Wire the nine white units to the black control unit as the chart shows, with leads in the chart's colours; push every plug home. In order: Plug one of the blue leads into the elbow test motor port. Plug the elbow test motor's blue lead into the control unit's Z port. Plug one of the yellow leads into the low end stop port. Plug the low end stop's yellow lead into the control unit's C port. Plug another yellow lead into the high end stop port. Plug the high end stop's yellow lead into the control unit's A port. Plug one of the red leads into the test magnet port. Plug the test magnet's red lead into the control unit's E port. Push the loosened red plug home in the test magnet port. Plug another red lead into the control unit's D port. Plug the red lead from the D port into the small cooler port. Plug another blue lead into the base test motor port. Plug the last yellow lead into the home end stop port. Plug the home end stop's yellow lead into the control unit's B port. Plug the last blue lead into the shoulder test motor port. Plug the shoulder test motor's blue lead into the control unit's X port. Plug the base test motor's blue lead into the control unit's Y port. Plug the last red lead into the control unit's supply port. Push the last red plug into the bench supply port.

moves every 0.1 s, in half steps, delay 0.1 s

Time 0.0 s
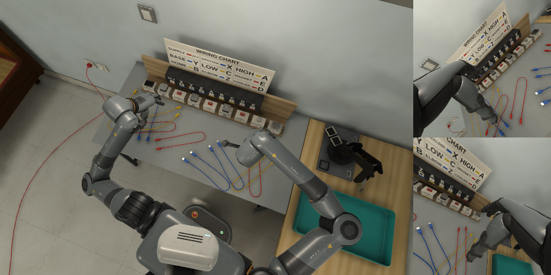C570 R544728325500600501554499584096t517487622i529606624m506607625r482607621e599688245 L442723359500600501447501415096t517513622i529394623m506393625r482393621e388737287

hold
B500500502
B499500508
B497500517
B496500527
L494500497 B495500535
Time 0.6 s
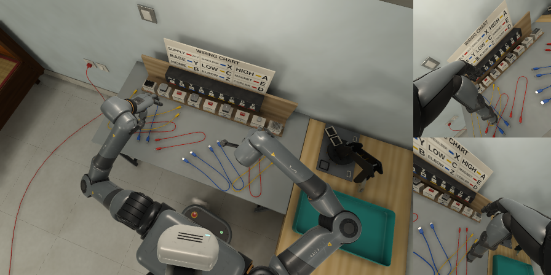C570 R540728326500600501551499586096t517487622i529606624m506607625r482607621e597688249 L437723357500600500449500414096t517513622i529394623m506393625r482393621e384737282

R496498499 B494500543
B493500550
R498500500 B492500556
R498500500 B491499562
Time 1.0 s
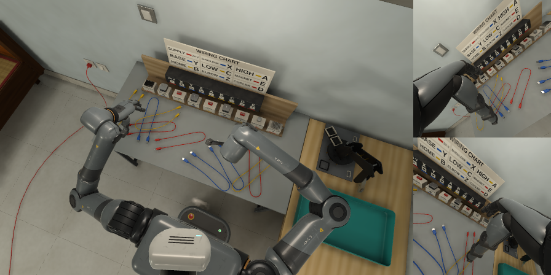C570 R523728331500600501539499592096t517487622i529606624m506607625r482607621e589688263 L417723348500600501461501408096t517513622i529394623m506393625r482393621e374737265

L498498498 B490499568
L496498497 B489499572
B489499576
B489499579
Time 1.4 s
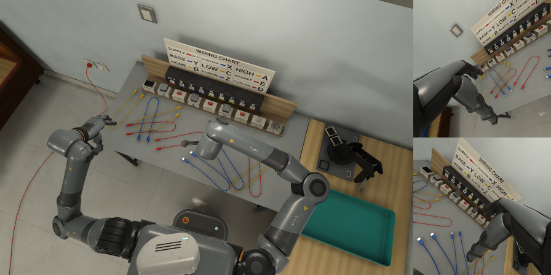C570 R500728333500600501522499597096t517487622i529606624m506607625r482607621e579688276 L392723331500600501478501402096t517513622i529394623m506393625r482393621e366737245

B488499582
R500500500 B487499583
B488499584
B488499584
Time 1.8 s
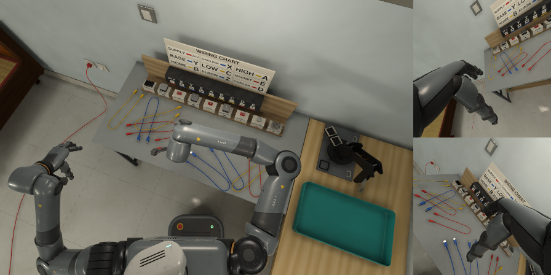C570 R465728329500600501495499600096t517487622i529606624m506607625r482607621e553688297 L362723298500600501505501400096t517513622i529394623m506393625r482393621e360737203

L500500498 B488499583
B488499581
B489499577
B489499573
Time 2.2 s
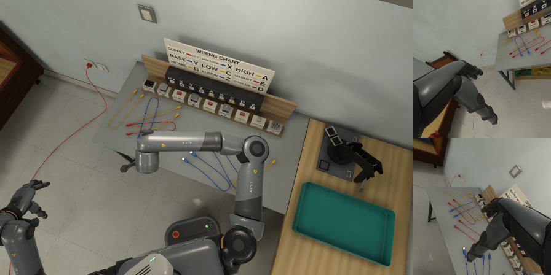C570 R435728316500600501471499596096t517487622i529606624m506607625r482607621e528688308 L343723261500600501529501404096t517513622i529394623m506393625r482393621e364737170

B490499569
B491499564
R502500500 L502500502 B492499558
B492499551
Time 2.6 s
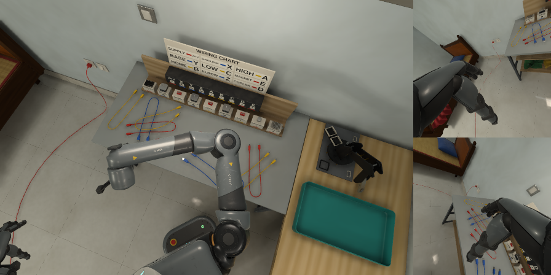C570 R414728301499600501452499588096t517487622i529606624m506607625r482607621e507688311 L334723228500600501548501412096t517513622i529394623m506393625r482393621e373737144

L502498502 B493499544
L502498502 B495499536
R504500503 B496499528
B497499520
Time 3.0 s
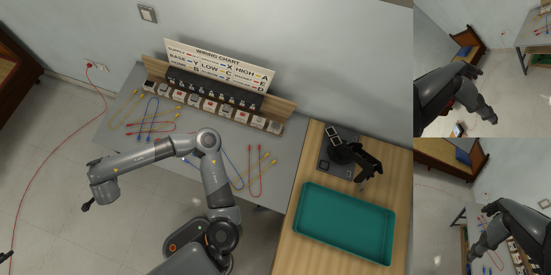C570 R402728289499600501441499581096t517487622i529606624m506607625r482607621e495688312 L333723208500600501559501419096t517513622i529394623m506393625r482393621e381737130

L501500504 B498500512
R502500502 B501500507
B511500513
B526500529
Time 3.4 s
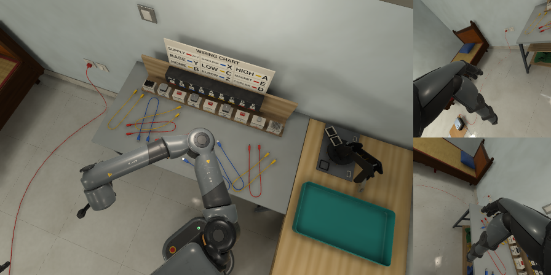C570 R399728287499600501439499579096t517487622i529606624m506607625r482607621e491688313 L332723203499600501561501421096t517513622i529394623m506393625r482393621e382737128

B540501548
R486506508 L486506508 B550503563
R485506504 L487506502 B555503569
B554504566
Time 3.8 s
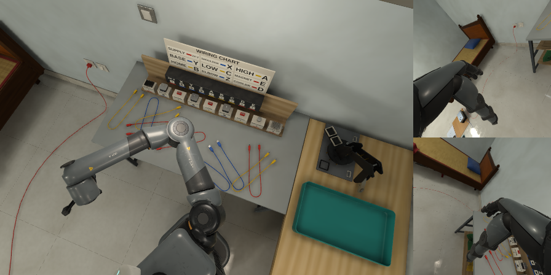C570 R375728289499600500428499570096t517487622i529606624m506607625r482607621e458688328 L320723196499600500572501430096t517513622i529394623m506393625r482393621e380737128

B548503557
L507496495 B537502544
L509496497 B522501526
R510496500 B508501509
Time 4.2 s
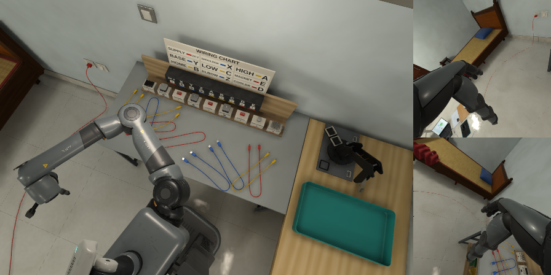C570 R348728285500600500418500558096t517487622i529606623m506607625r482607621e429688336 L308723185500600500582500442096t517513622i529394623m506393625r482393621e379737127

L510496500 B502501494
B501501484
R504498503 B503501476
L495502507 B505501469
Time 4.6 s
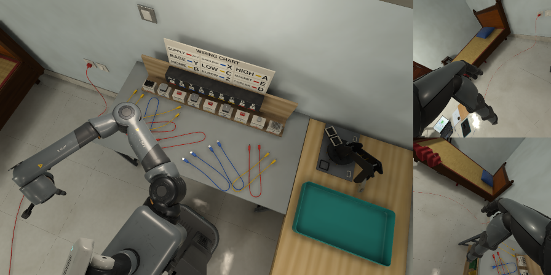C570 R350727287499600500419499559096t517487622i529606623m506607625r482607621e433688337 L308723187499600501581501441096t517513622i529394623m506393625r482393621e375737130

B507501463
R499502504 B508500456
B509500450
B509500444
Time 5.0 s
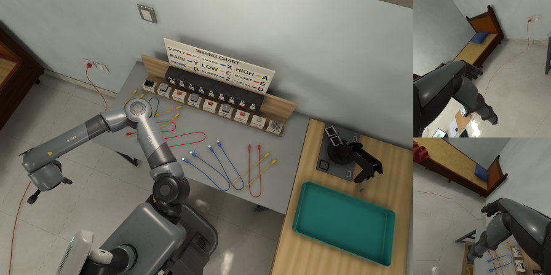C570 R355728301499600500427499568096t517487622i529606623m506607625r482607621e446688341 L302723207500600500573501432096t517513622i529394623m506393625r482393621e362737143

B510500439
L500500502 B512500433
L499500504 B513500427
R499502504 B514500422
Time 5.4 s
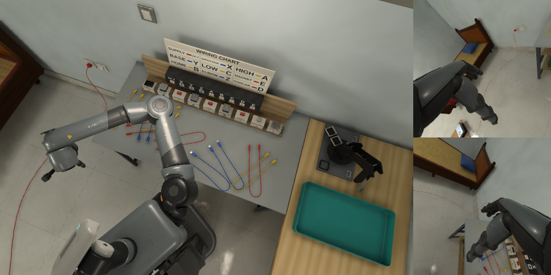C570 R369728320499600501440499580096t517487622i529606623m506607625r482607621e466688344 L300723238500600501560501420096t517513622i529394623m506393625r482393621e346736165

B514500419
B515499416
R504498499 B515499413
B515499413
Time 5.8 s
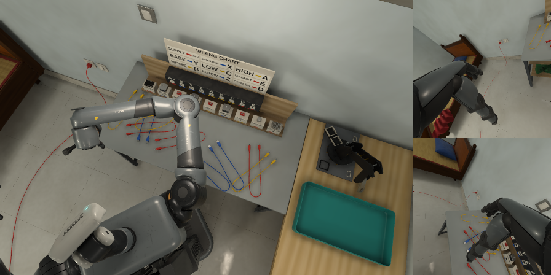C570 R391728342499600501461499592096t517487622i529606623m506607625r482607621e491688342 L305723278500600501539501408096t517513622i529394623m506393625r482393621e332736197

B515499413
B515499412
B515499413
B515499414
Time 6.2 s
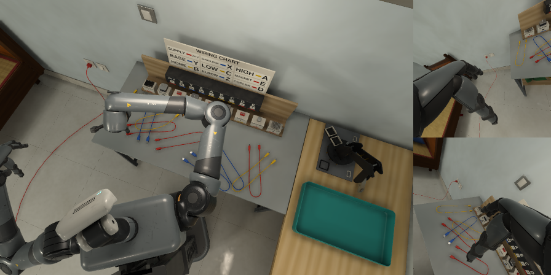C570 R420728358500600501485499599096t517487622i529606623m506607625r482607621e517688332 L320723318500600500515500401096t517513622i529394623m506393625r482393621e326736233

B515499417
B514499419
B514499424
B513499428
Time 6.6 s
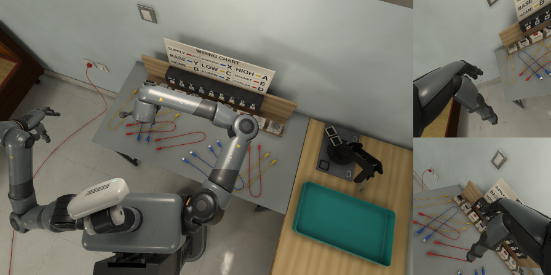C570 R450728367500600501509499600096t517487622i529606623m506607625r482607621e538688319 L344723352500600500491500400096t517513622i529394623m506393625r482393621e329736266

B512499434
B511499440
B510500446
R498500500 B508500453
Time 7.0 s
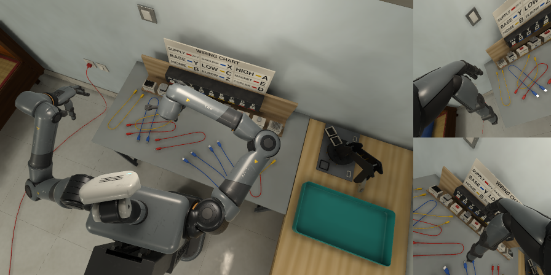C570 R475728368500600501528499596096t517487622i529606623m506607625r482607621e551688305 L368723373500600500472500404096t517513622i529394623m506393625r482393621e336736291

B507500459
L496500497 B506500466
B505500474
R498498500 B504500483
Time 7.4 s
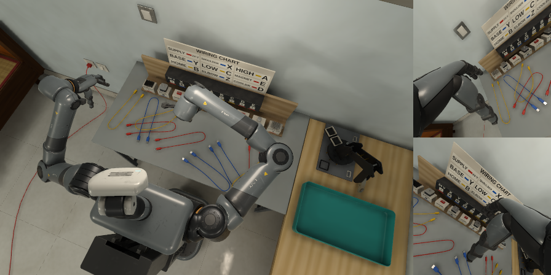C570 R490728366500600501539499592096t517487622i529606623m506607625r482607621e558688296 L384723384500600501461501408096t517513622i529394623m506393625r482393621e343736305

R496498499 L496498497 B502500491
hold
hold
hold
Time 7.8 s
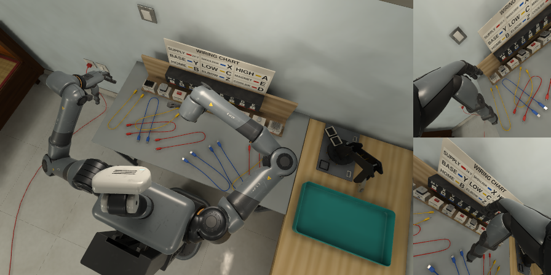C570 R493728366500600501541499591096t517487622i529606623m506607625r482607621e559688295 L387723386500600501459501409096t517513622i529394623m506393625r482393621e344737307

L502500500
hold
hold
hold
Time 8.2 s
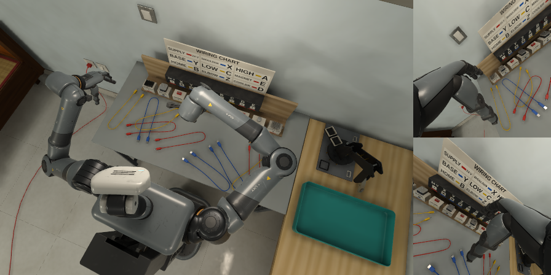C570 R493728366500600501541499591096t517487622i529606623m506607625r482607621e558688295 L387723386500600501459501409096t517513622i529394623m506393625r482393621e344737307

hold
R500502500 L500502498
R500510500e500510500 L500510500e500510500
R500524500e500526500 L500524500e500524500
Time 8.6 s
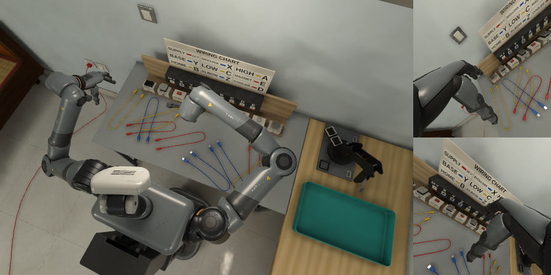C570 R493729366500600501541499591096t517487622i529606623m506607625r482607621e558688295 L387724386500600501459501409096t517513622i529394623m506393625r482393621e344737307

R500538500e500538500 L500538500e500538500
R500548500e500544500 L500548500e501546496
R500552500e500546500 L500552500e501546494
R500546500e500542500 L500546500e501542496
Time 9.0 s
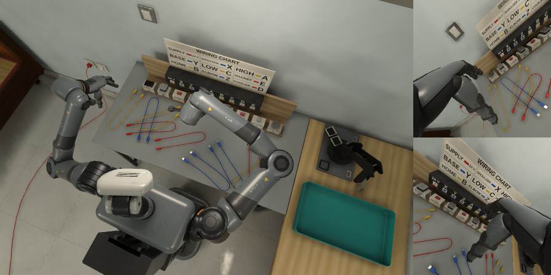C570 R493739366500600501541499591096t517487622i529606623m506607625r482607621e558697295 L387734386500600501459501409096t517513622i529394623m506393625r482393621e344747306

R500540498e500538500 L500540500e500540500
R502538498e500540500 L500538500e500540502
R502538500e500542500 L500538500e500540502
R500540500e500540500 L500540500e500540500
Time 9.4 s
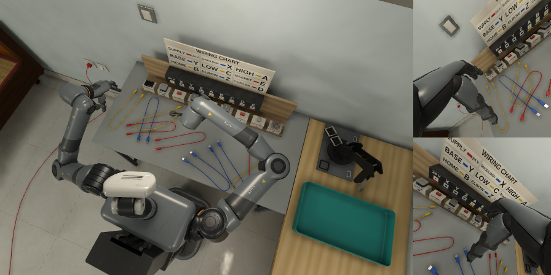C570 R493747366500600501541499591096t517487622i529606623m506607625r482607621e559706295 L387743386500600501459501409096t517513622i529394623m506393625r482393621e344755306

R500538500e500540500 L500538500e500540500
R500538500e500540500 L500540498e500540500
R500538500e500540500 L500538498e500540500
R500536500e500538500 L500536500e500538502
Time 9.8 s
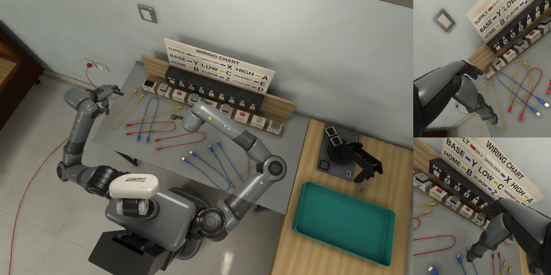C570 R493756366500600501541499591096t517487622i529606623m506607625r482607621e559715295 L387751386500600501459501409096t517513622i529394623m506393625r482393621e344764306

R500526500e500532500 L500526500e499532508
R500512500e500518500 Le499518508
hold
hold
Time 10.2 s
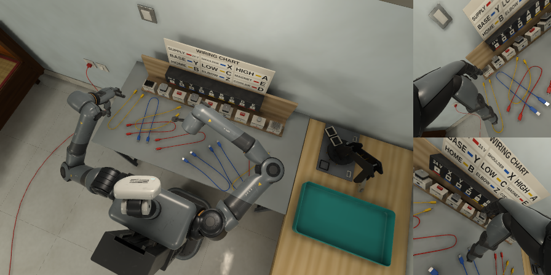C570 R493759366500600501541499591096t517487622i529606623m506607625r482607621e558719295 L387754386500600501459501409096t517513622i529394623m506393625r482393621e344768307

hold
hold
hold
Lm500505500r500501500
Lm500529496r502518501
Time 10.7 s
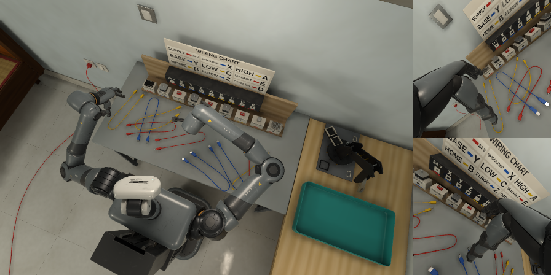C570 R493759366500600501541499591096t517487622i529606623m506607625r482607621e558719295 L387755386500600501459501409096t517513622i529394623m506394625r482393621e344768307

Lm500553478r504547491
Li500501500m500552461r505562462
Lm500530457r503544447
Lm500510473
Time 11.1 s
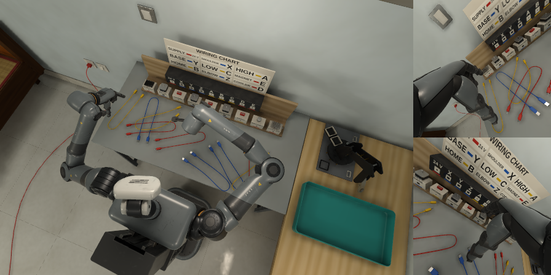C570 R493759366500600501541499591096t517487622i529606623m506607625r482607621e558719295 L387755386500600501459501409072t517513622i529395624m506454587r487458586e344768307

Lm500501490
Lm500501497r500500495
hold
Rm500495500r500499500
Rm500471496r502482501
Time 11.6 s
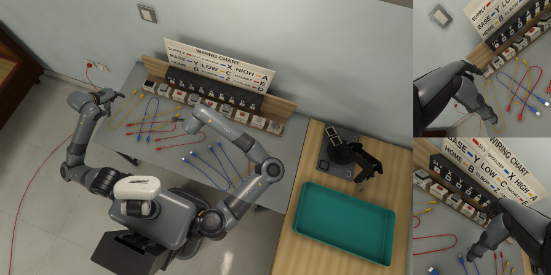C570 R493759366500600501541499591096t517487622i529606623m506607625r482607621e558719295 L387755386500600501459501409071t517513622i529395624m506456575r487460567e344768307

Rm500447478r504452490
Ri500499500m500448461r505439462
Rm500469457r503458451
Rr501484463
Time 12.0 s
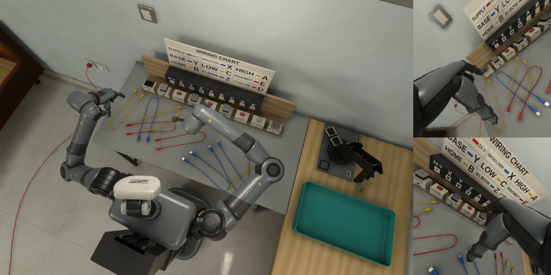C570 R493759366500600501541499591073t517487622i529605624m506549594r487547597e558719295 L387755386500600501459501409071t517513622i529395624m506456575r487460567e344768307

Rm500499490r500497481
Rm500500497r500500492
Rr500500496
R500502498500502502500
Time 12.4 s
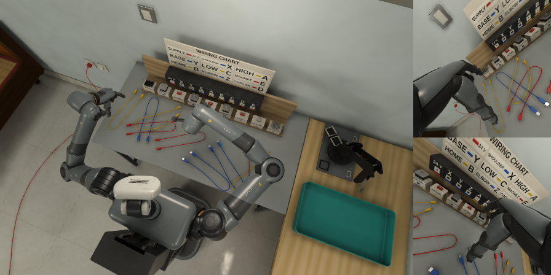C570 R493759366500600501541499591071t517487622i529605624m506544576r487541568e558719295 L387755386500600501459501409071t517513622i529395624m506456575r487460567e344768307

R501506496499506508500
R503510494498510514500e508502491
R503516492496516522500e510500488
R504520490494526532500e518502479
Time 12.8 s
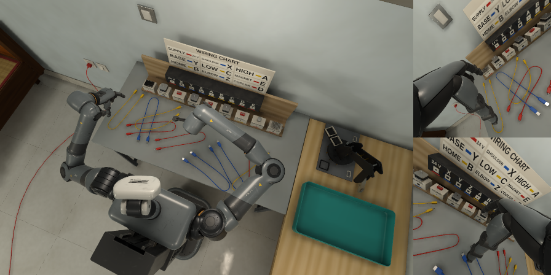C570 R493761365493600500546504589071t517487622i529605624m506544575r487541567e560720293 L387755386500600501459501409071t517513622i529395624m506456575r487460567e344768307

R506524489493534539500e523508472
R508526487490542547500e524514470
R509526485487550553500e527514464
R513524486484558558500e528510458
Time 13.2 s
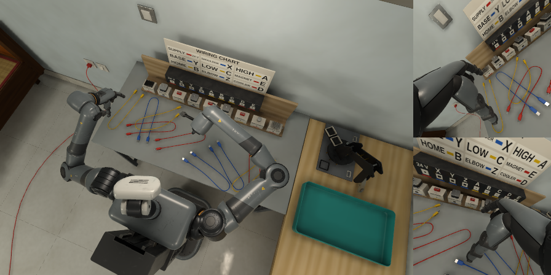C570 R493766363462592500564527572071t517487622i529605624m506544575r487541567e565722287 L387755386500600501459501409071t517513622i529395624m506456575r487460567e344768307

R517520487481568564500e529510452
R524516492476578567500e530508446 Le500498500
R532514493473586570500e526508444
R541512497469594572500e527508438 Le500500500
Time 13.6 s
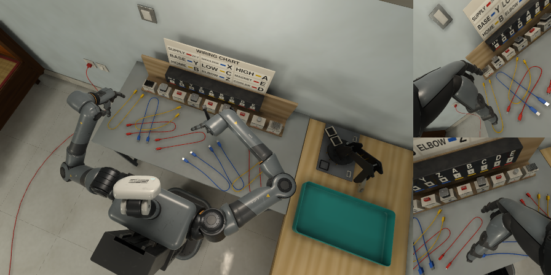C570 R496769361427566518568568528071t517487622i529605624m506544575r487541567e571724276 L387755386500600501459501409071t517513622i529395624m506456575r487460567e344768307

R551508499465602573500e524506435 Le500500502
R564508503461606574500e520504434 Le499500504
R577508503457610574500e518502432
R589510503455612573500e514496431
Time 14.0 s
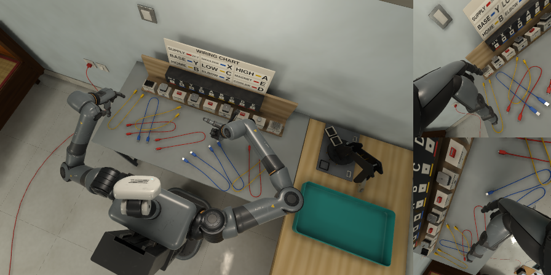C570 R505770362427538557527593474071t517487622i529605624m506544575r487541567e575725265 L387755386500600501459501409071t517513622i529395624m506456575r487460567e344768307

R600514499455612573500e510494433
R607518494455610571500e508496432
R610518489457608570500e503488438
R613522483460604568500e500486441
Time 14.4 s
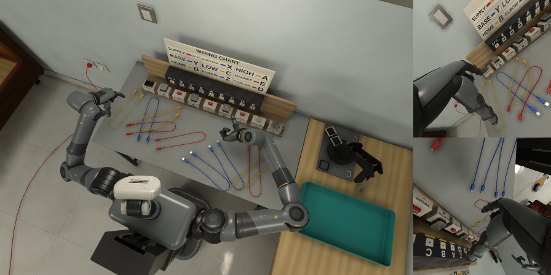C570 R531773363480538590436565459071t517487622i529605624m506544575r487541567e578723248 L387755386500600501459501409071t517513622i529395624m506456575r487460567e344768307

R612524477464600567500e498488441
R608522472469596564500e495484446
R603522467472588558500
R595518466477580551500
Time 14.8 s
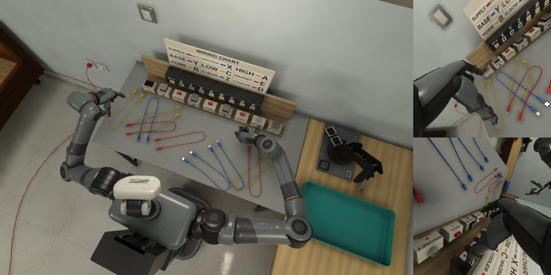C570 R557779358519562576402517511071t517487622i529605624m506544575r487541567e577720237 L387755386500600501459501409071t517513622i529395624m506456575r487460567e344768307

R583518466482572546500
R573514468487562538500
R560512470491550531500
R547508476492540525500
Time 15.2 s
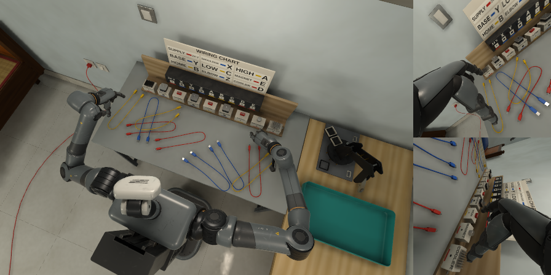C570 R575783350530579554418491557071t517487622i529605624m506544575r487541567e575717230 L387755386500600501459501409071t517513622i529395624m506456575r487460567e344768307

R533506483495528517500
R518502491499514508500
R507502497500506502500
hold
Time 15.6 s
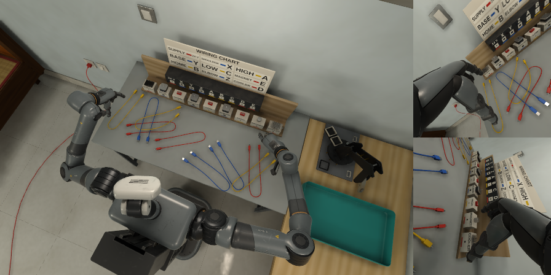C570 R581784347529584546431485571071t517487622i529605624m506544575r487541567e575716228 L387755386500600501459501409071t517513622i529395624m506456575r487460567e344768307

R498500500
hold
R498500500500498500500t500503501i499492502 Lt500497501i499508502
R490504500500494500500t500508502i499487502 Lt500492502i499513502
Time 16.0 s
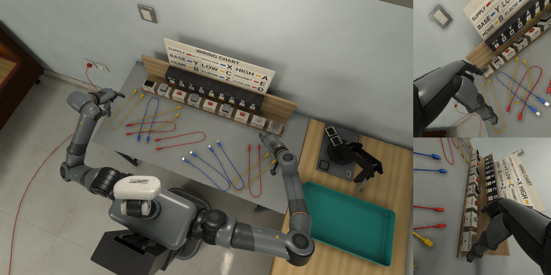C570 R581784347529584546431485571069t517488622i529603624m506544575r487541567e575716228 L387755386500600501459501409069t517512622i529397624m506456575r487460567e344768307

R481508503500490500500t500512501i499485498 Lt500488501i499515498
R475510504500486500500t500510501i499489495 Lt500490501i499511495
R469512505500482500500t500510498i499490489 Lt500490498i499510489
R454518506500476500500t500510492i499489487 Lt500490492i499511487
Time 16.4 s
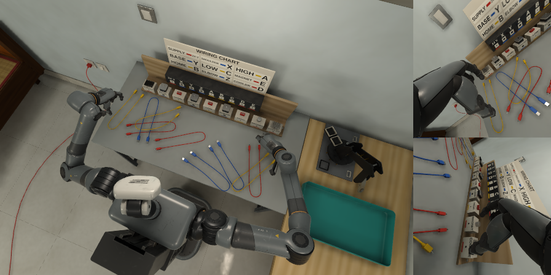C570 R575787347524584549424485564046t517501624i527584619m506544575r487541567e575717229 L387755386500600501459501409047t517499624i527416619m506456575r487460567e344768307

R444522508500470500500t500512486i499489490 Lt500488486i499511490
R439524510500466500500t500511486i499490495 Lt500489486i499510495
R437526511498464500500t500510491i499493498 Lt500490491i499508498
R433526511498464500500t500510496 Lt500490496
